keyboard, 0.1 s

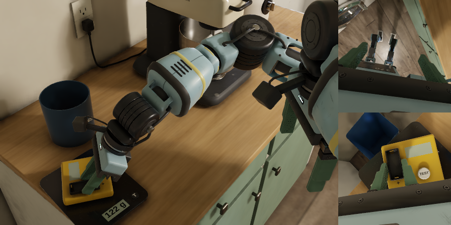R -181 658 535, -55 82 -14, -25 0 97, 30. L 200 420 398, 0 100 0, -9 0 100, 110. Camera 723, 0 65 76, 100 0 0

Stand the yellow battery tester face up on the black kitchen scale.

R> x30
